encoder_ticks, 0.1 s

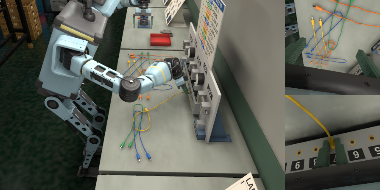R joints 100 32 -77 85 53 -75 54, 669 -185 64, 50 0 -86, 1 100 1, 12. L joints 111 74 -61 112 115 -100 -45, 411 340 239, 0 -35 -94, 100 1 -1, 110. Torso joints 418. Base. Camera 395 -1349 912, 1 80 -60, 100 0 2
3189,2417,1176,3021,2651,1194,2662,12,3312,2894,1359,3323,3353,906,1531,110,418,0,0,2048

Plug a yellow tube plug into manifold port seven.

3189,2418,1176,3024,2650,1193,2664,28,3313,2894,1359,3323,3353,906,1532,110,418,0,0,2048
